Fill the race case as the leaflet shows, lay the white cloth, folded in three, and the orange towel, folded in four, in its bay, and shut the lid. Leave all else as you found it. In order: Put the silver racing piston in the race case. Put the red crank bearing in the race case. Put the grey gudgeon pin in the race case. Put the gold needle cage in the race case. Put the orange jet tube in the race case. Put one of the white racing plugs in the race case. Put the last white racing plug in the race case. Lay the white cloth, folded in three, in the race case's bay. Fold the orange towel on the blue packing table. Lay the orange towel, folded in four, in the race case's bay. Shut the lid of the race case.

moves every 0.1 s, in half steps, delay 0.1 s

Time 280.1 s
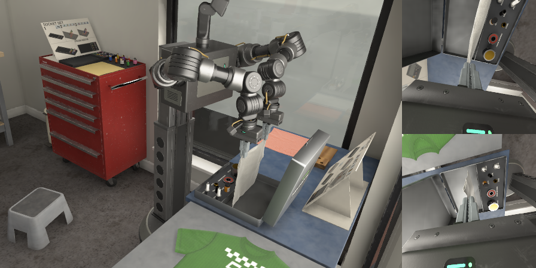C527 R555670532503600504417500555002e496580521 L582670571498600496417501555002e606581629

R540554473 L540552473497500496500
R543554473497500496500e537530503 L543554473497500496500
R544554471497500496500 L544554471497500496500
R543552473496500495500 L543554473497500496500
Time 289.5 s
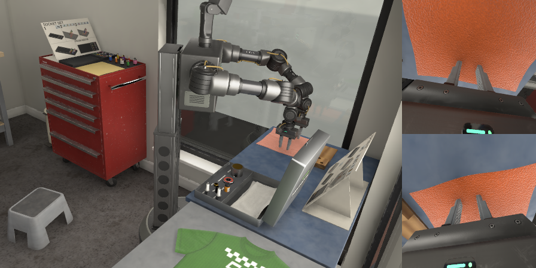C527 R632729667502600504417500555034e602631618 L655729702497600496417499555034e617624737

hold
hold
R500506500500500500500 L500506500
R500506500500500500490 L500508500500500500490
R500506500500500500490 L500508500500500500490
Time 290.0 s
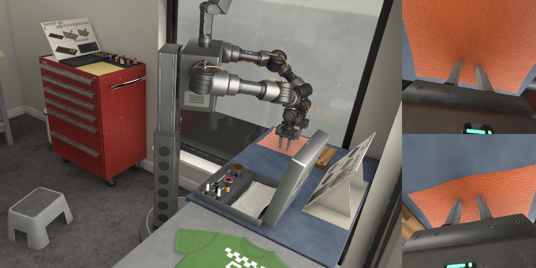C527 R632729667503600504417500555034e601631618 L655729702497600496417500555034e617625737

R500506500500500500490 L500508500499500502490
R500506500500500500490 L500508500499500502490
R501506498500500500490 L500508500500500500490
R501506498500500500490 L500508500500500500490
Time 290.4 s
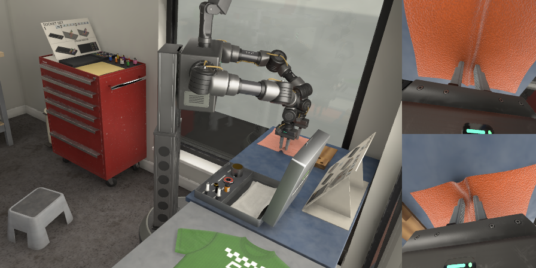C527 R631729667503600504416500555015e601631618 L655729702497600496416500555024e617625737

R503506499500500500493
R503506499500500500494 L500508500499500502491
L500508500499500502493
L500508500500500500493
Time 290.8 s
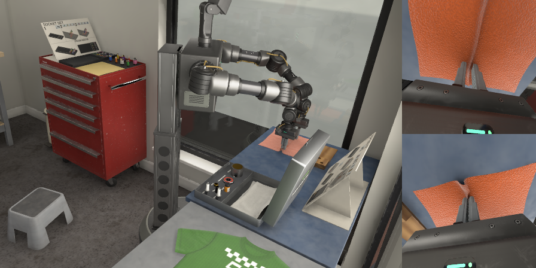C527 R631729667503600504416500555002e601631618 L655729702497600496416500555012e617625737

hold
L500508500499500502495
hold
hold
